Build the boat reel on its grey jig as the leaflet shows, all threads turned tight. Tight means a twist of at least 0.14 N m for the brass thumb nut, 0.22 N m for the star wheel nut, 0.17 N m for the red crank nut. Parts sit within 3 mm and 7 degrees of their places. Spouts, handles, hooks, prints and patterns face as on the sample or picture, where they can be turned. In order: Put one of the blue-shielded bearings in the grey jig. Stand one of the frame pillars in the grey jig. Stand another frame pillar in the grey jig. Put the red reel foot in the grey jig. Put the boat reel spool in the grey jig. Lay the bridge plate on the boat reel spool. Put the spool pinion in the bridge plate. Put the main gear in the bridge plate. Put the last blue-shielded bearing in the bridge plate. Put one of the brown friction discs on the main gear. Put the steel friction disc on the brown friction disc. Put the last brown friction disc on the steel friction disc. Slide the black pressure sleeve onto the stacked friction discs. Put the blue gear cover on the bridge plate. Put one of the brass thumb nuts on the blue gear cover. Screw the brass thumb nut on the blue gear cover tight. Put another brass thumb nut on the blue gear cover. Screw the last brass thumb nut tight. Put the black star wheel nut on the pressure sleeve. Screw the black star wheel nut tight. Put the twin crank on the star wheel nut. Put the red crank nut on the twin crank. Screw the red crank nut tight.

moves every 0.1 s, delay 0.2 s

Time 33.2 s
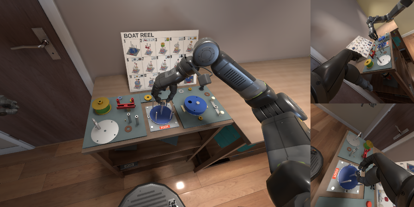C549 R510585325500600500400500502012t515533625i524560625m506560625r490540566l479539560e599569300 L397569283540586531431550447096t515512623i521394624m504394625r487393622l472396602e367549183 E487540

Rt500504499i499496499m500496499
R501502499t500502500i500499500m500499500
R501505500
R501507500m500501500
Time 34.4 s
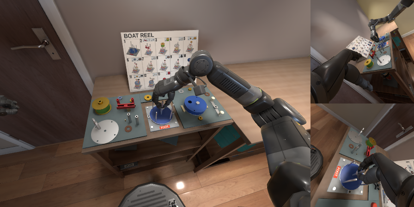C549 R510597325499600500400499502008t515535625i524558626m506557625r490540566l479539560e601574297 L397569283540586531431550447096t515512623i521394624m504394625r487393622l472396602e367549183 E487540

R501522499
R502518499
R501513499i499500499
R501509499t500501499m500502501
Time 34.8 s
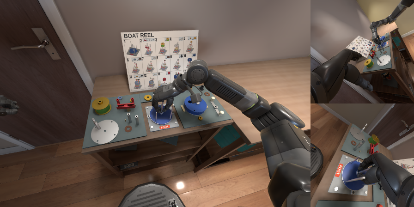C549 R510604325499600500400499502008t515535625i524558626m506558625r490540566l479539560e601577296 L397569283540586531431550447096t515512623i521394624m504394625r487393622l472396602e367549183 E487540

R501507499m500502501
R501507499
R501507499i500502501
Rt501507498i500499499m500498499r500500499l500500499
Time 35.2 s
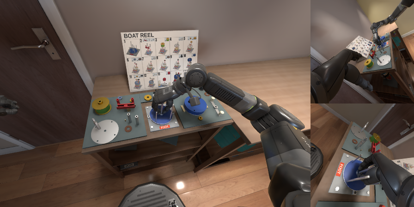C549 R510606326499600500400499502008t515535624i523558625m506557624r490540566l479539560e602578295 L397569283540586531431550447096t515512623i521394624m504394625r487393622l472396602e367549183 E487540

R502506500499500499500t502515495i500495498m500495498r500500497l500500497
R502505500t502519493i499492497m500493498
Rt502516494r500500497l501500497
Rr500500497l501501498
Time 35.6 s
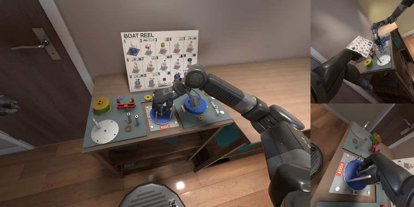C549 R510606326500600500400500502002t515539623i523557624m506553622r490540564l479539557e601578295 L397569283540586531431550447096t515512623i521394624m504394625r487393622l472396602e367549183 E487540

R501500500500500500500r500500497l501501498
Rm499497499r500500497l500500498
hold
R500500500r500501497l500500498
